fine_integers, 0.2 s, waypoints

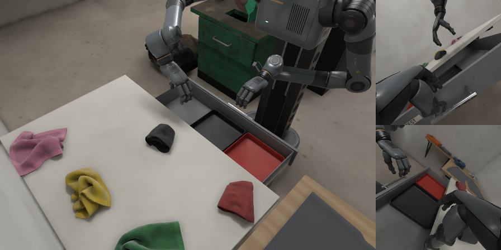R 557 -177 215, -1 0 -100, 7 100 0, 83, tips 17 -3 124, 28 97 125, 6 96 125, -17 97 121. L 322 -12 104, 44 -3 -90, -90 4 -44, 31, tips 17 -23 123, 26 -70 125, 6 -71 125, -15 -71 121. Base. Camera 1151 434 953, -49 -46 -74, -69 73 0
55663,-17705,21506,-1062,-31334,29,8330,1697,-338,12359,2813,9657,12481,560,9627,12464,-1705,9663,12097,32190,-1211,10374,-19301,20209,-4799,3118,1654,-2294,12321,2562,-7005,12468,560,-7117,12476,-1471,-7080,12110,0,0,0

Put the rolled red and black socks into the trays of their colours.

55644,-17715,21489,-1063,-31333,30,8219,1727,-269,12365,2794,9659,12482,560,9555,12460,-1682,9703,12092,32194,-1164,10462,-19297,20199,-4805,3115,1658,-2230,12322,2554,-7013,12466,560,-7038,12479,-1450,-6994,12131,-2,0,8
